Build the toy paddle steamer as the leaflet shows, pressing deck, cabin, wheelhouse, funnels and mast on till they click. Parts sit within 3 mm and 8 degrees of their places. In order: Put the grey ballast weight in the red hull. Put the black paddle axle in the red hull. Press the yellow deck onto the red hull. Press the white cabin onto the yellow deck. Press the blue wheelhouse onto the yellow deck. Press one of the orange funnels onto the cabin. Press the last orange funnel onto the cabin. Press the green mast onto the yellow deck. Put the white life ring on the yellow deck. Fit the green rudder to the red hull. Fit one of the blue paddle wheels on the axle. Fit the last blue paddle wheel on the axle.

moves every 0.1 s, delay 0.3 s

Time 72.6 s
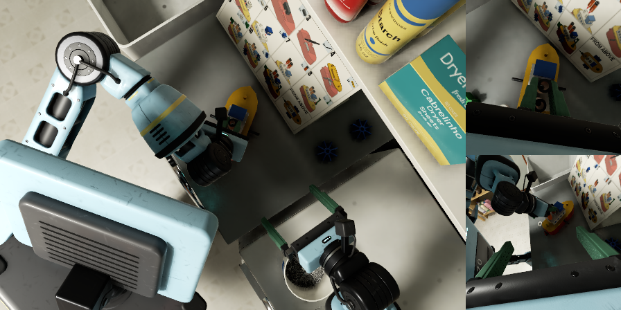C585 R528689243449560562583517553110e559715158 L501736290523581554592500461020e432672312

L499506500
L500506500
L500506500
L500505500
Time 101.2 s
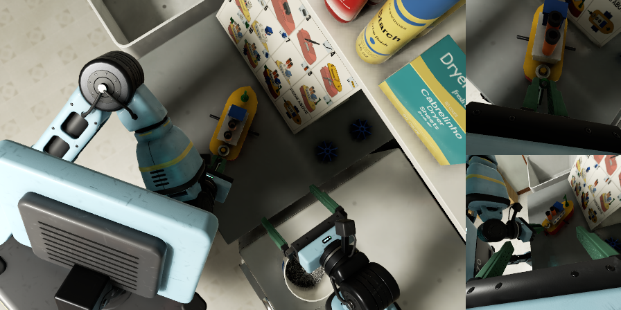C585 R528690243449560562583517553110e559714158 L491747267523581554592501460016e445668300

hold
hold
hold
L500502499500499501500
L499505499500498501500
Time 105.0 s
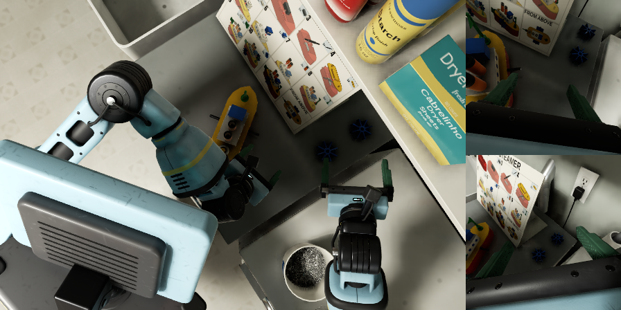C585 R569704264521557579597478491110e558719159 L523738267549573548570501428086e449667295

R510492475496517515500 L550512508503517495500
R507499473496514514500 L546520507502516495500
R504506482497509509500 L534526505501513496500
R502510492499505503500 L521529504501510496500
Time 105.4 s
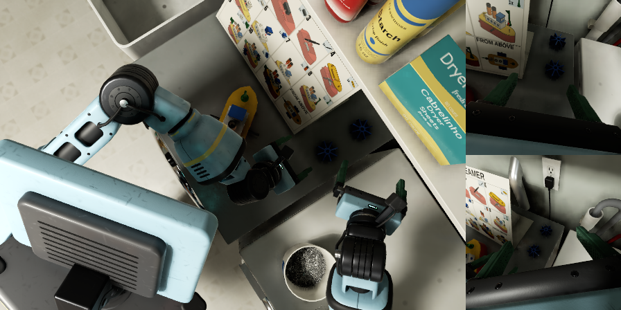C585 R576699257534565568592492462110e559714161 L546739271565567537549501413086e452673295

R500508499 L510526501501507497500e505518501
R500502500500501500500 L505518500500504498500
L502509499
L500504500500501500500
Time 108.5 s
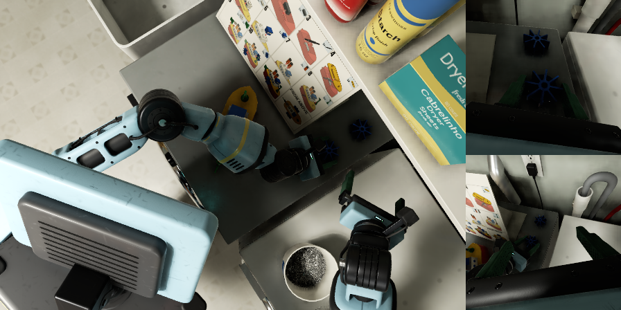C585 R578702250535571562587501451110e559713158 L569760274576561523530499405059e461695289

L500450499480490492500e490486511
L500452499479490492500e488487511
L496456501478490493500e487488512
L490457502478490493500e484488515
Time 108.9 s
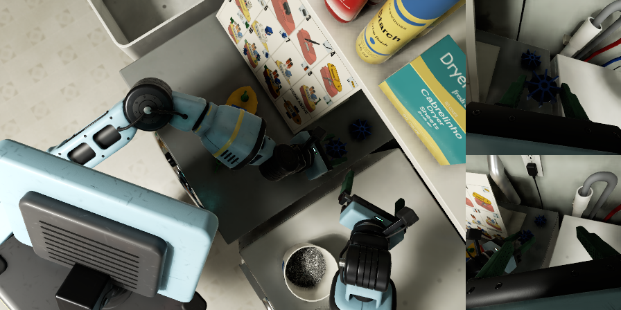C585 R577702250535571562587501451110e559713158 L569740274579558520540476412059e457687294

L481462505478491494500
L473467508478492495500
L464478511477493497500
L459487512476494498500e461503532
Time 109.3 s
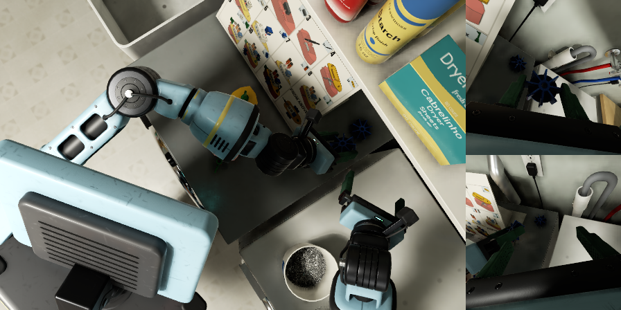C585 R578703250535571562587501451110e559713158 L567720274583555514548445432059e451681299

L455495513476493499500e458507531
L453499514476492500500e456512529
L451502515477492501500e454513526
L450501516478491501500e451513523
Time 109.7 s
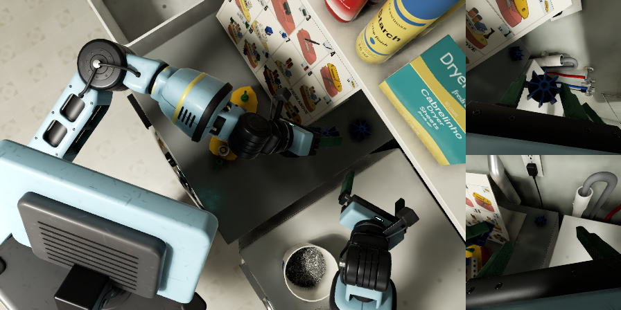C585 R578702250535571562587501451110e559713158 L552709279585553505550423461059e436681312

L448502516478489500500e448511519
L445503517478488500500
L443501519479488501500
L442502520481487501500
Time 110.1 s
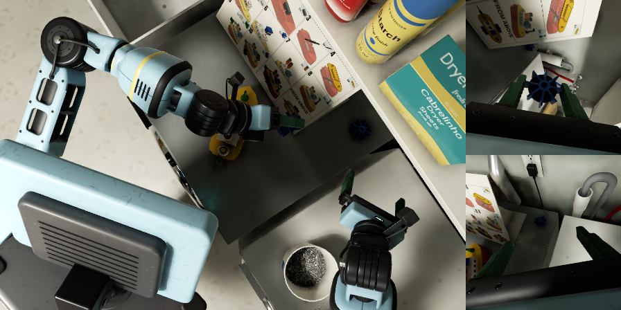C585 R578702250535570562587501451110e559713158 L531707285585553497553415496059e416686324

L441504520483485501500e437508501
L442508520485484503500e438506496
L447520519485484506500e447509492
L454533516484485509500e456511491
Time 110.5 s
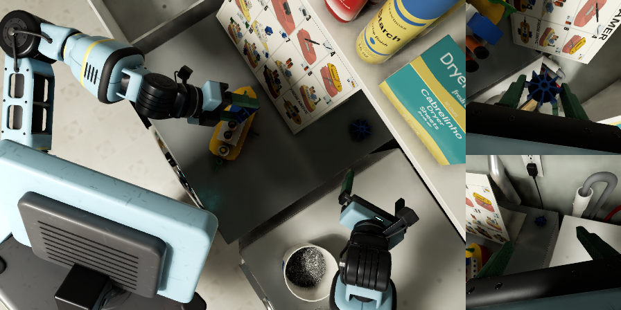C585 R577702250535571562587501451110e559713158 L507708294585552497550419532059e390691329

L468542510483488511500e474510493
L482546504481490512500
L493546500479492512500
L498543498479493512500
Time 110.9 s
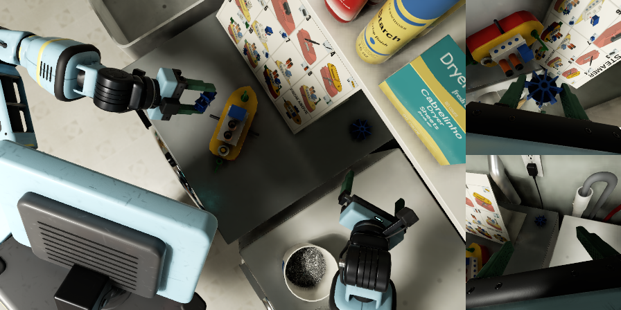C585 R577702250535571562587501451110e559713158 L484715302581558505544434560059e367695326

L500543496479494512500
L500542496480494511500
L500540496481494511500e511509503
L501536497483494510500e511507503
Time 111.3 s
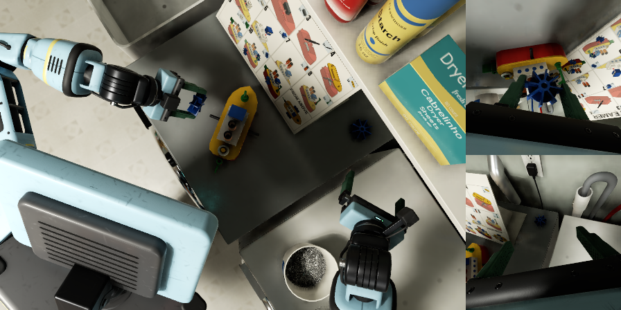C585 R578702250535571562587500451110e559713158 L479735303569572495544464582059e366700326

L501528498489497506500
L501519499496499502500
L500510499
hold
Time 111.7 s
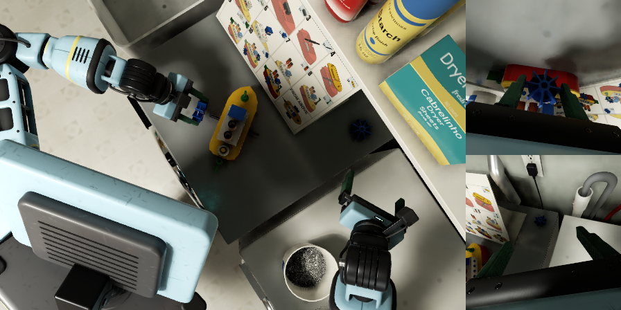C585 R577702250535571562587500451110e559713158 L479752301558578478540496592059e371704327

hold
hold
L502502502498500501500
L503503503495500502500
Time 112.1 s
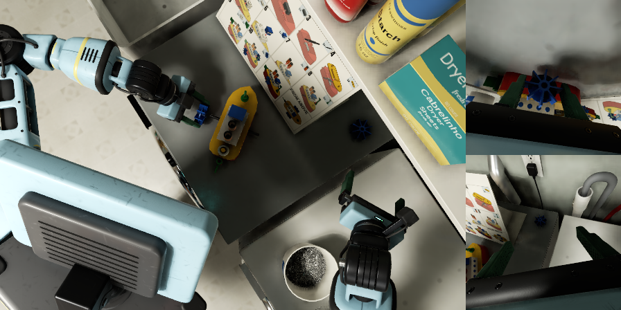C585 R577702250535571562587500451110e559713158 L480758300557579476539500592059e372706327

L505503502494500502500
L505502500495500502500
L505501499
L505500499
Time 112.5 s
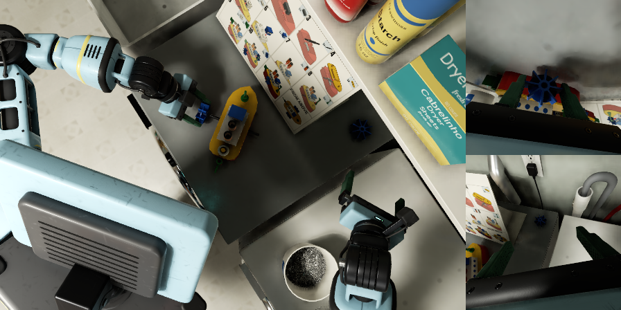C585 R577702250535571562587500451110e559713158 L480758301555578472539505592059e373707327

L505500498500500500500
L505500498
L506500497
L508500497
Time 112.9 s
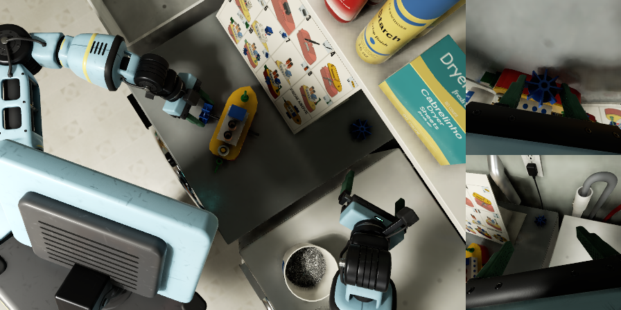C585 R577702250535571562587500451110e559713158 L483759301554578470539509592059e376708328

L509500497
L509500496
L508500497
L507500497
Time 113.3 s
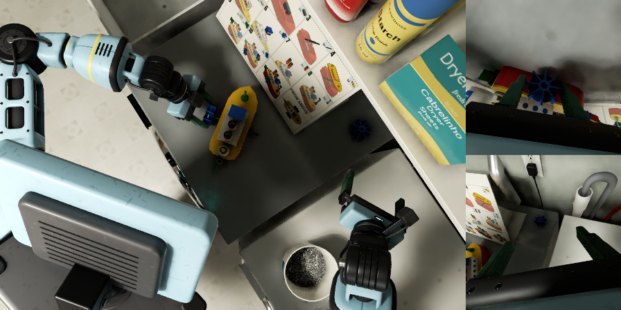C585 R577702250535571562587500451110e559713158 L486759299554578469539509592059e379708328

L505500498
L503500499
hold
L501500500
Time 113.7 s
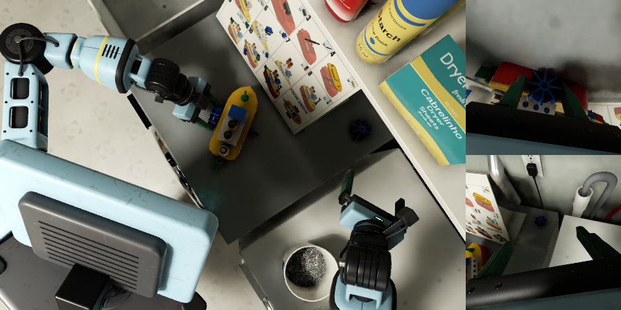C585 R577702250535571562587500451110e559713158 L489759298554578469539509592059e382708329

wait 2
R502507508500500500476 L500500499500500500515
R504515517 L499499500
R506523526 L493494504
R508527532 L486487507
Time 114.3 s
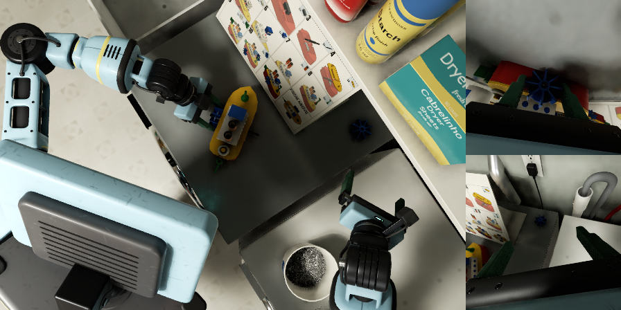C585 R577702250535571562587500451110e559713158 L490759298554578469539509592059e383708329

R509531536 L481482509
R509533537 L479481510
R509532535 L483485509
R508528532 L489489506
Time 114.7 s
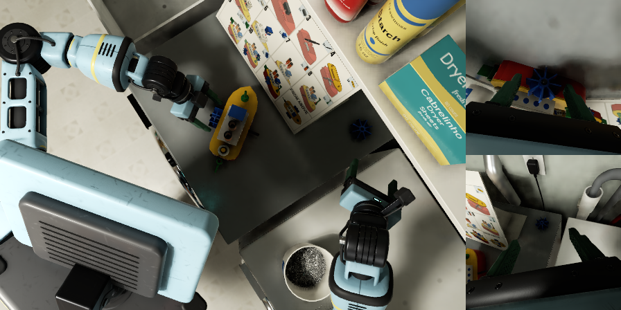C585 R580711261535571562587501451086e558717164 L487756299554578470539509592074e380707328

R506522525 L494495502
R504515518
R503507509 L500500500
R501502502
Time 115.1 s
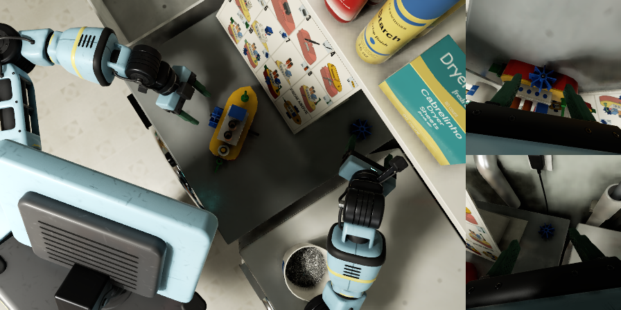C585 R584725276535571561587500451086e555722175 L479750303554578470539509592074e372705327

hold
hold
hold
Re503491496
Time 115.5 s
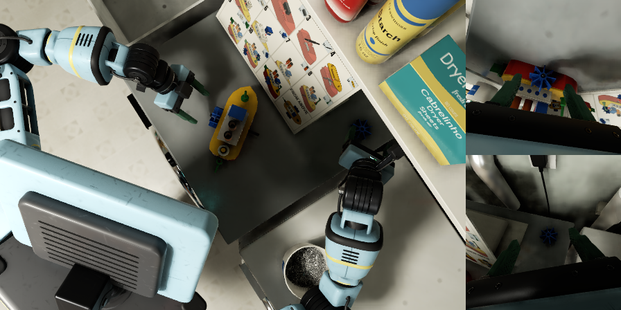C585 R585729280535571561587500451086e554723178 L479749303554578469539509592074e371705327

Re506483492
Re507480491
R499501500e507479492
Re506479493
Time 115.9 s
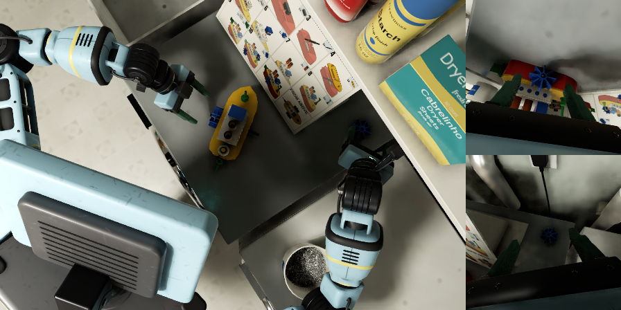C585 R585729280535571562587500451086e554721177 L479749303554578469539509592074e371705327

Re504480494
R500500500e503480495
Re503478495
Re502483496
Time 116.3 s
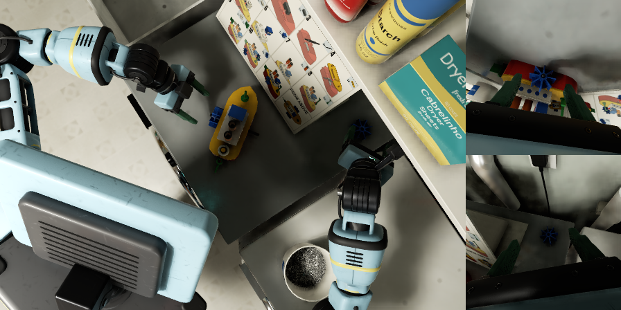C585 R585729280535571562587500450086e557713174 L479749303554578469539509592074e371705327

hold
hold
hold
hold
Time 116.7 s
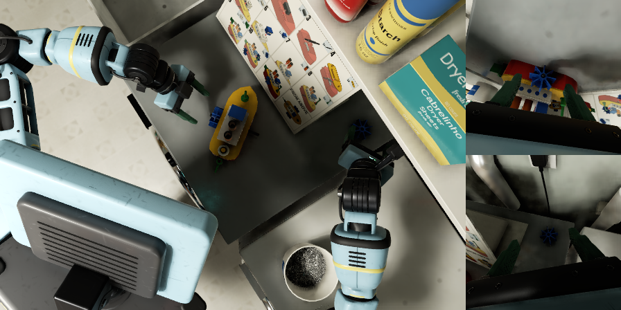C585 R585729280535570562587500450086e558704171 L479749303554578469539509592074e371704327

R501507502
R503515504
R504521506
R505523506
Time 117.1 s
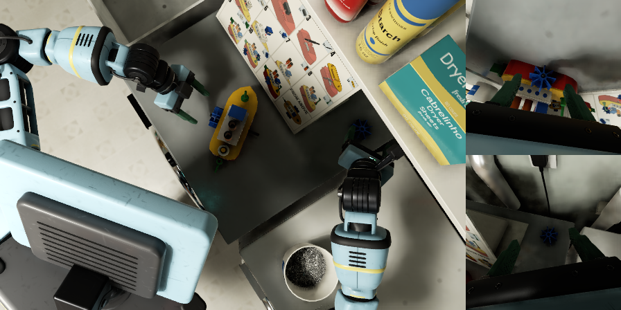C585 R585729280535570562587500450086e558704171 L479749303554578469539509592074e371704327

R505525507
R505526507
R505525507
R505526508
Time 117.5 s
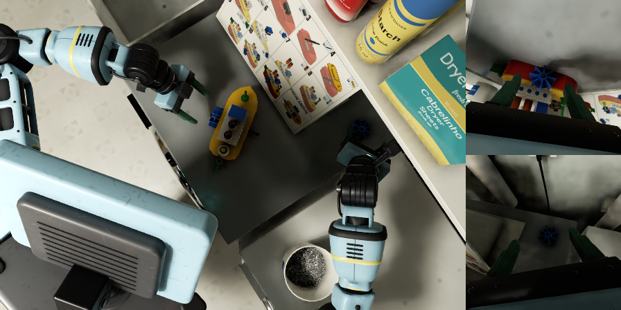C585 R587739283535571562587500451086e558708173 L479749303554578469539509592074e371704327

R506525508
R505526508e497507510
R505524509500501500500e496507511
R506522509
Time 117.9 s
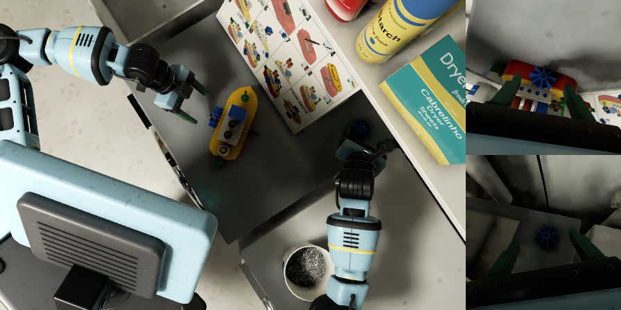C585 R589750286535571562587500451086e556713176 L479749303554578469539509592074e371704327

R505518509
R505516508
R504511506
R502507504
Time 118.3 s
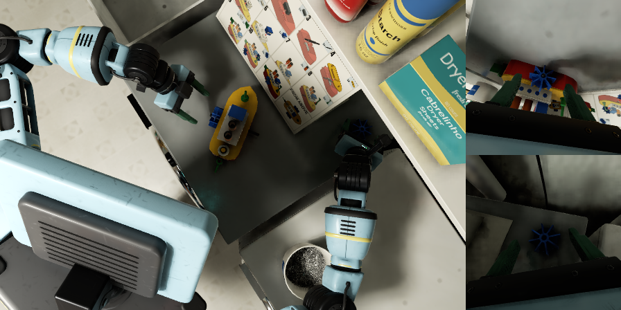C585 R592760290535571561586500450086e554717181 L479749303554578469539509592074e371705327

R501503502
hold
hold
R500500500500500500462
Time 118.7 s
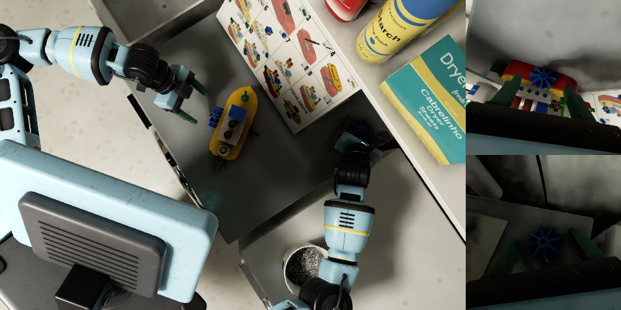C585 R593764292535571561587500450086e552719185 L479749303554578469539509592074e371705327

hold
hold
hold
hold
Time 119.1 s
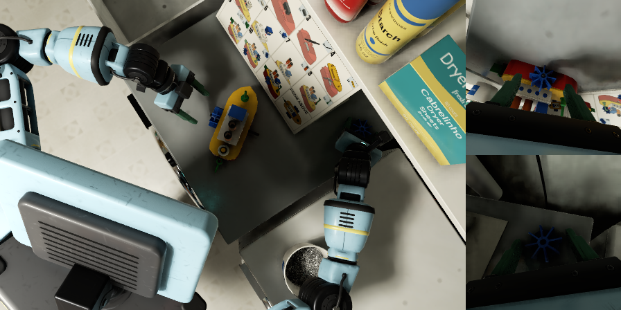C585 R593765292535571561587500450069e552719185 L479749303554578469539509592074e371705327

hold
R500490500
R500479500499501501500
R500469498495505503500
R498465495490510506500
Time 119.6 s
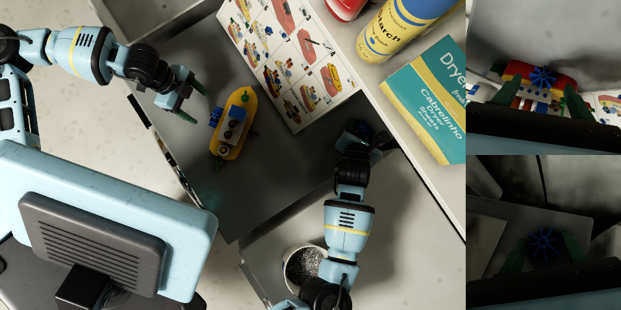C585 R593765292535571561587500450059e552719185 L479749303554578469539509592074e371705327

R491466490487514509500
R483471485486516511500
R478479481486517512500
R476486479486517513500
